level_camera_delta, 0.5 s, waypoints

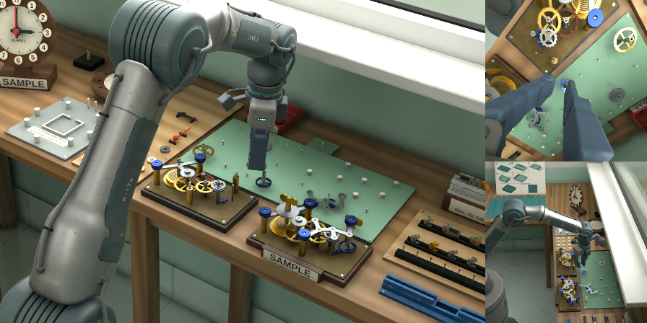R 71 871 1292, -3 100 1, 5 -1 100, 20. Base. Camera 934, 3 56 83, 100 -5 0

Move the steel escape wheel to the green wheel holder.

R456492490502549545500 B500500500
